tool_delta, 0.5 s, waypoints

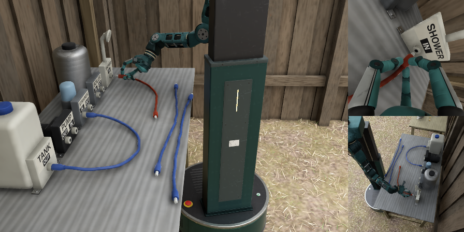R -268 640 1568, -82 56 7, -20 -41 89, 15, tips 0 -16 151, 13 7 151, -15 8 151. Base. Camera 686, -1 49 87, 100 3 0

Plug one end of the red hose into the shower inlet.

R503506509500500500485t500508497i501499500m509491495 B500500499
